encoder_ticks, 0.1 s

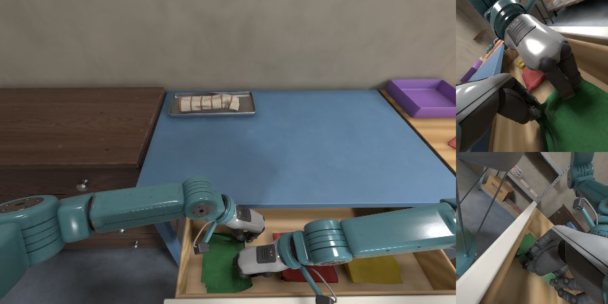R joints 78 43 -115 120 44 -22 9, 322 -47 699, 1 14 -99, 6 99 14, 1, tips 14 35 125, 20 51 125, 3 51 126. L joints 64 21 -87 96 62 -45 -13, 408 -52 699, 0 -3 -100, -8 100 -4, 0, tips 14 -34 125, 22 -48 125, 4 -51 125. Torso joints 219. Base. Head 0 47. Camera 186 0 1271, 68 0 -73, 0 -100 0
2931,2533,741,3414,2544,1798,2152,1,14,35,125,20,51,125,3,51,126,2777,2285,1062,3139,2755,1533,1895,0,14,-34,125,22,-48,125,4,-51,125,219,0,0,2048,2049,2584

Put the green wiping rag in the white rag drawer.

2937,2548,719,3406,2552,1820,2131,0,16,52,119,20,40,121,4,46,123,2769,2256,1059,3108,2743,1540,1895,0,17,-52,119,20,-38,120,5,-46,123,219,0,0,2048,2049,2584
